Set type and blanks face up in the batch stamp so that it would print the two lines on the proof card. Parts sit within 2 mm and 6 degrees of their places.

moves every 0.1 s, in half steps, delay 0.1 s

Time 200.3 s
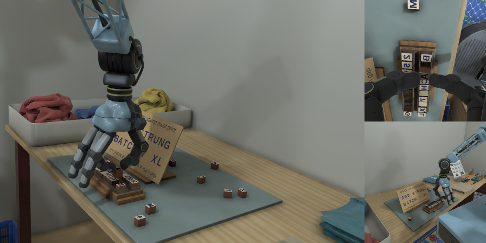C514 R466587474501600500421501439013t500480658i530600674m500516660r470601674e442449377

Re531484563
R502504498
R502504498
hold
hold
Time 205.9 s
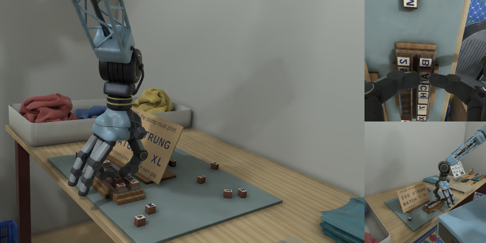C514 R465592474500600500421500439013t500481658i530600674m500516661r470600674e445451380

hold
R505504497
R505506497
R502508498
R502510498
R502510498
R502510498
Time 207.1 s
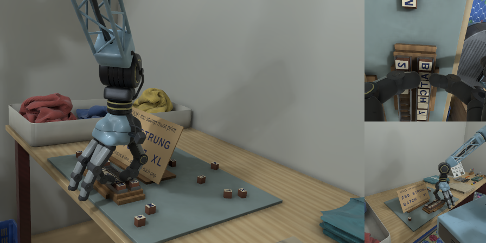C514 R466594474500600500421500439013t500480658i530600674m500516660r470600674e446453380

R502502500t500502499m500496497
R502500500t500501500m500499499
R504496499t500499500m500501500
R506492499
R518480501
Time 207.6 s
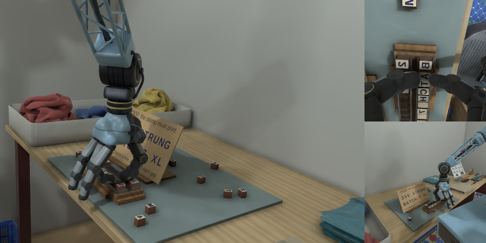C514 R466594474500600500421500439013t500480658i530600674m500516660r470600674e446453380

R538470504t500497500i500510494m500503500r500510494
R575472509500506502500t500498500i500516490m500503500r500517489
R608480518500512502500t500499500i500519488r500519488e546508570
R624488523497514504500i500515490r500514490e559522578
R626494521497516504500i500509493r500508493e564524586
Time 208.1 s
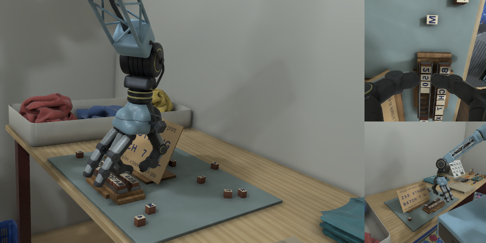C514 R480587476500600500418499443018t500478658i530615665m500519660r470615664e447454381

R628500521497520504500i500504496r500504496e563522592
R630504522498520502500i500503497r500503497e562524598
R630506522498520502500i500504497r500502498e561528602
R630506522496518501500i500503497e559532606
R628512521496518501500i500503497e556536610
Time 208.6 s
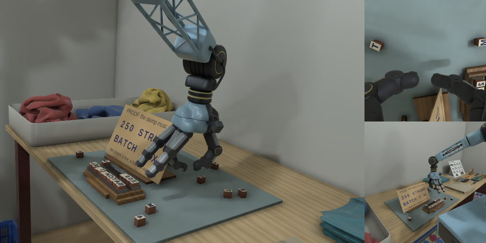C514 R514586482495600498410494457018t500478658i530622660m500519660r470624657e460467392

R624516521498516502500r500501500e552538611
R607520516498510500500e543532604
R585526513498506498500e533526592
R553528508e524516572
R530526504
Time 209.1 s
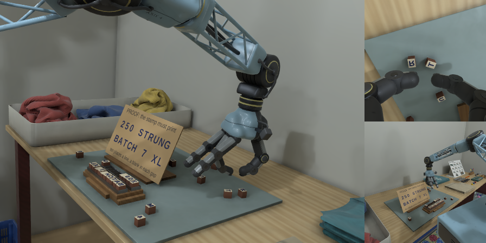C514 R543589487491600497406491469018t500478658i530624657m500519660r470625656e472483408

R512516500
R504508499
R502504498
hold
R502506500
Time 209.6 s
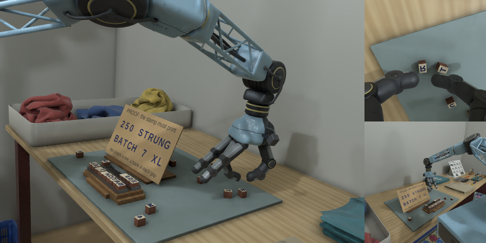C514 R546593488493600497405492469018t500478658i530624657m500519660r470625657e473486411

R502514500500502500500
R504526499
R504530499
R504528499
R502520498
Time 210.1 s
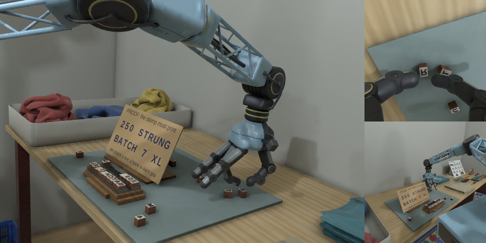C514 R547596488493600497405492470018t500478658i530624657m500519660r470625657e474488411

R502514498
R502510498
R502508498
hold
Rt500502500m500498500
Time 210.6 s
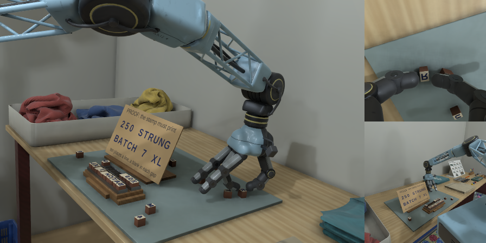C514 R547600488493600497405492470018t500478658i530624657m500519660r470625657e474490412

Rt500505500m500495500
Rt500505500m500495500
Rt500504500m500495500
Rt500504500m500495500
Rm500495500
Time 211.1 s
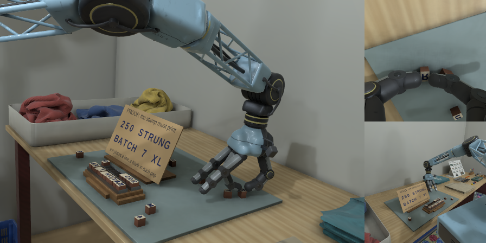C514 R547600488493600497405492470008t500483658i530624657m500514660r470625657e474490412

Rt500500499m500498499
R502504500t500501498i500496504m500495497r500497502
Rt500502497i500493506m500495496r500493506
Rt500504498i500493506m500494497r500493506
Ri500492506r500492506
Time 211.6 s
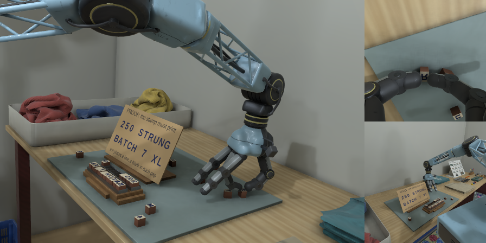C514 R547600488493600497405492470008t500482658i530622660m500513660r470622660e474490412

Ri500492506r500492506
Ri500492506r500492506
R502502498i500492505r500492505
R502496498
R500488498
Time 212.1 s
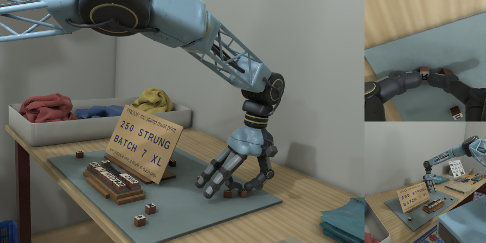C514 R547600488493600497405492470008t500483658i530608670m500513661r470608670e474490412

R489476494i500495503r500495503
R473468490502502500500i500494503r500494503
R440464479502508500500e477426489
R411468470500516502500e467414477
R391476471500530502500e463408480
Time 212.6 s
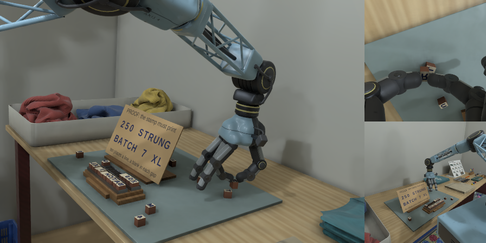C514 R537592485493600497404493474008t500483658i530601673m500513661r470600673e471481406

R384486480502542502500e463406492
R382496494502552502500e466406513
R382500506500558502500e471408534
R384504521500560502500e476412555
R387504527502562502500e479414572
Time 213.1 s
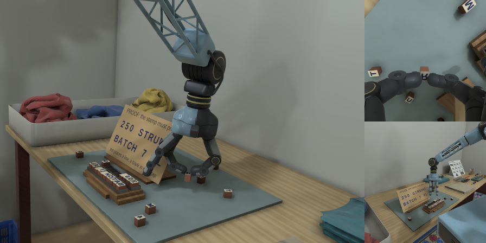C514 R506589483495600500402495517008t500483658i530600674m500513661r470600674e459461395

R390504532502562502500e483414588
R391500536500560502500e483416601
R391494536500554502500
R390488532500550502500
R403488524500540502500
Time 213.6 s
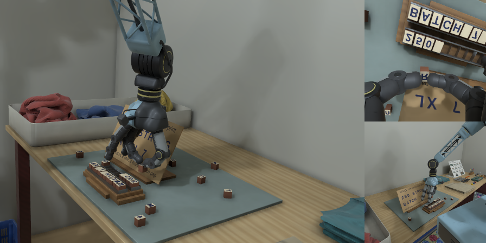C514 R477588493497600503425496566008t500483658i530600674m500513661r470600674e451442405

R423492517500528502500
R448500512502516502500
R469508507502508502500e507486576
R487512504e514498567
R500510502e515500565
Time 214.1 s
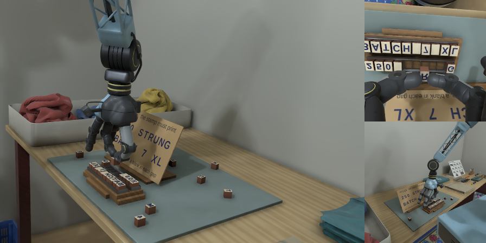C514 R460587497498600503439496579008t500483658i530600673m500513661r470600674e445430416

R502506500e511498564
R504504499e509494564
hold
R502504498
hold
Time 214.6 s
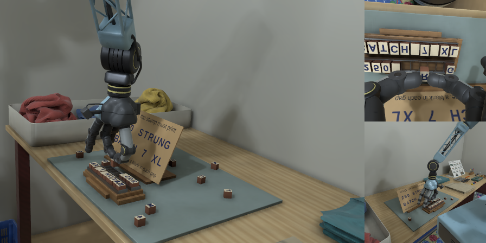C514 R460588498497600504439496579008t500483658i530600673m500513661r470600674e446431416

R502502498
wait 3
R505506497
R505508497
R503510496
R503512496
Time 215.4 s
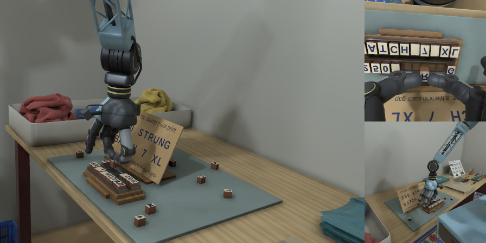C514 R461589498497600504439496579008t500483658i530600673m500513661r470600674e446432416

R502512498
R504510499
R503506496
hold
hold
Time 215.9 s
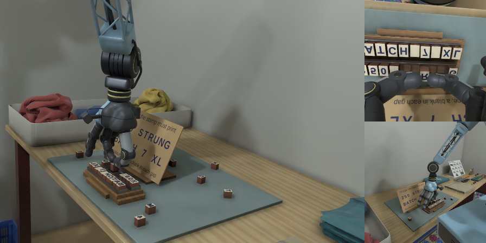C514 R460591497497600504439495579008t500483658i530600673m500513661r470600674e447433417

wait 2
R502504498
hold
R502506498
R503508496
R504512499
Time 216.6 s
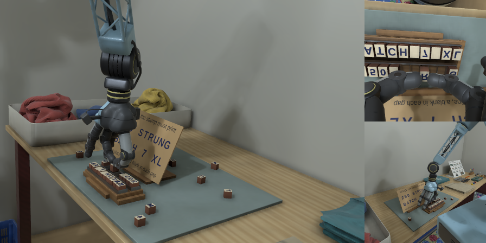C514 R460592497497600504439496579008t500483658i530600673m500513661r470600674e448433417

R504512499
R502512498
R502510498
hold
R501500496
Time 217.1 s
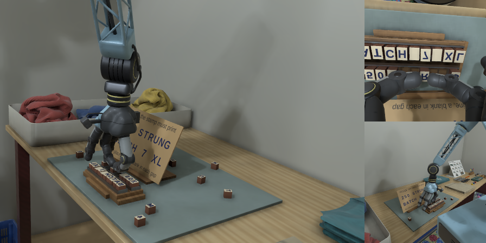C514 R460594497497600504439496579008t500483658i530600673m500513661r470600674e449434419

R503500496
hold
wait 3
Rt500503498
R502500498t500502499m500497498
R502498498t500499500m500500501
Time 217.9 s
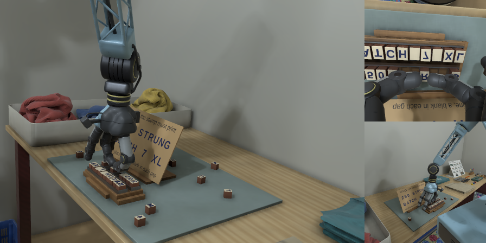C514 R460594497497600504439496579008t500483658i530600673m500513661r470600674e449434419

R504496499m500501500
R507492497
R517478492t500498500i500507496m500503500r500507496
R532458487t500495500i500514491m500506500r500514491
R550430479500512502500t500494500i500518488m500507500r500519488
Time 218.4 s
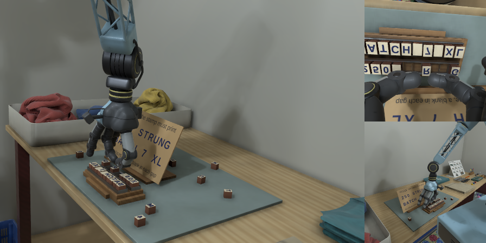C514 R462591497498600504439496579010t500482658i530601673m500514661r470601673e447433417

R561408473499526504500i500516489m500506499r500516489
R569396472499544508500i500511492m500503499r500510492e459454514
R577400475499558510500i500506495r500505495e468460527
R593416484498570512500i500503497r500504497e487474547
R608438494498576514500e511490560
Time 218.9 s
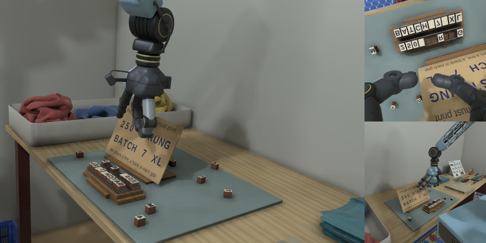C514 R479565491495600504471494596022t500476658i530623658m500521660r470622658e436424406

R620474508500580514500e541514575
R624514523502582512500e562532584
R612554533504580511500
R595580541507578509500
R573600541507570507500
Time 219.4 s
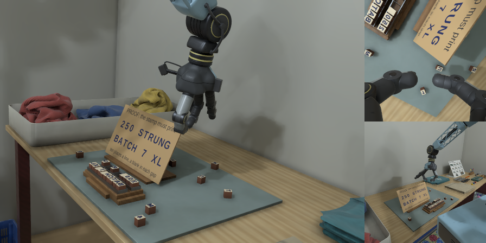C514 R509565496489598513544493590023t500476658i530624657m500521660r470625657e447434411

R555608541505560505500
R537600534504542501500
R526582526502526498500e531526577
R518560517e520516568
R511544510500504498500
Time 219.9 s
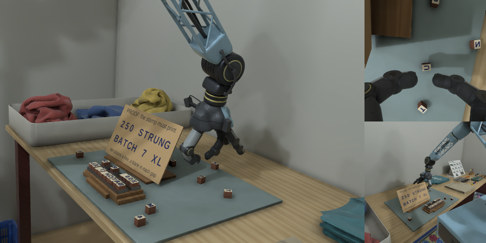C514 R520588505492597521576493564023t500476658i530624657m500521660r470625657e461450421

R505526507
hold
R502504498
hold
hold
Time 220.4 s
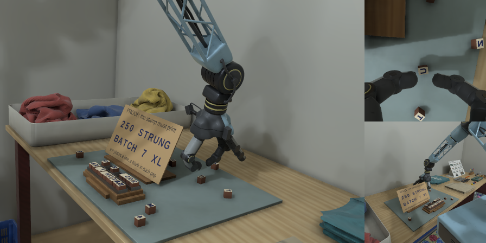C514 R521592506493598521577492564023t500476658i530624657m500521660r470625657e463454423

hold
R500516498
R500528500
R500532500
R502528498
R502522498
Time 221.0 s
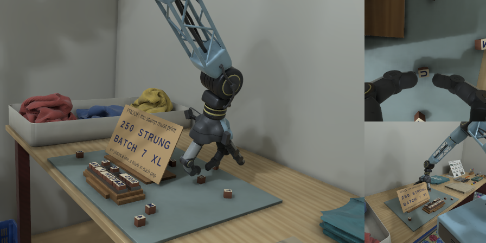C514 R521596506493598521577492564023t500476658i530624657m500521660r470625657e465456423

R502516498
R502510498
R502508498
hold
hold
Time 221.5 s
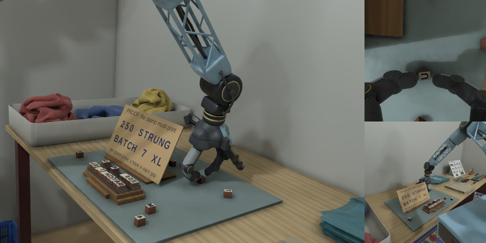C514 R521600506493598521577492564023t500476658i530624657m500521660r470625657e466458424

Rt500502499m500498500
Rt500506499m500495500
Rt500505500
Rt500504500m500495500
Rt500503500m500496500
Rt500503500
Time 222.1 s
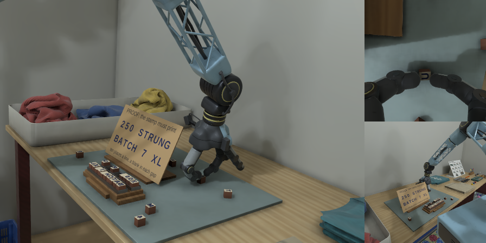C514 R521600506493598521577492564013t500480658i530624657m500517660r470625657e466458424

Rt500500499i500499501m500498498
Rt500501498i500496504m500495497r500496504
Ri500493506r500492507
Rt500503498i500492506m500494498r500491507
Ri500492506m500495498r500492506
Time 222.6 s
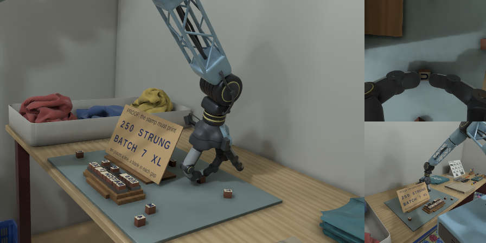C514 R521600506493598521577492564013t500480658i530621660m500516660r470621660e466458424

Ri500492506r500494504
Ri500492505r500492505
R500502498i500492505r500492505
R500496498i500492505r500492505
R502486498500498500500i500493504r500493504
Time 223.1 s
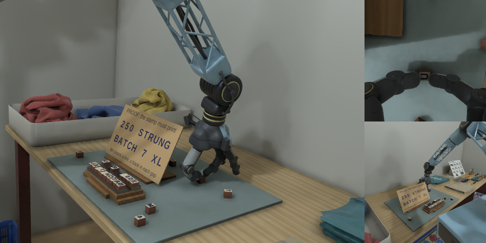C514 R521600506493598521577492564013t500480658i530608669m500515660r470608669e466458424

R506468503500488500500i500494504
R509448507500474500500
R508418511500450502500r500497501
R502394516498428502500
R489386517498414502500e487466545
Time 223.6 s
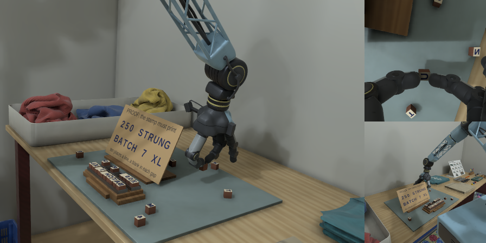C514 R522587508489598519562492578013t500480658i530601674m500515660r470601673e464455422

R476392515498408502500e487468547
R458406508498406502500e484464550
R442422507498406502500e482460552
R425442503498406502500e482458550
R414464495498404502500e483460546
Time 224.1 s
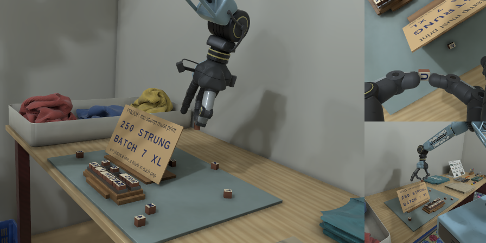C514 R513560511480598504484493598013t500480658i530600674m500515660r470599674e459447421

R409490488498404502500e486468542
R409514486498406502500e491478543
R409536484498406502500e499488544
R412548483498406502500e505496547
R410552482498408500500e509498550
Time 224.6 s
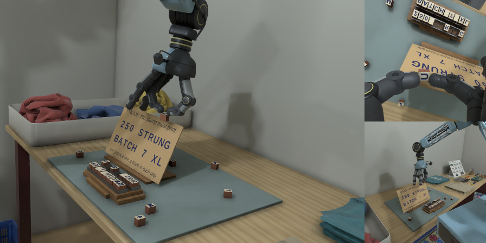C514 R489558509485598485413495550013t500480658i530600674m500515660r470599674e454441418

R406556482500408500500e510500552
R406568480500408500500e516508555
R414580477500412500500e525520562
R435582478500428502500e534528568
R455574479500446502500e538532570
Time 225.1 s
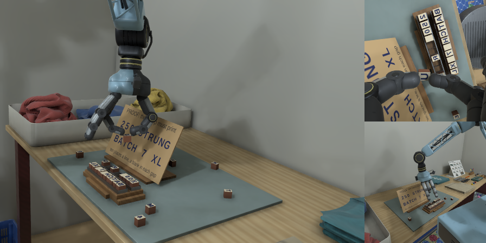C514 R467573504502597478404496474013t500480658i530600674m500515660r470599674e454442415

R476558484500466502500
R487540490502480500500
R495522493
R501512496
hold
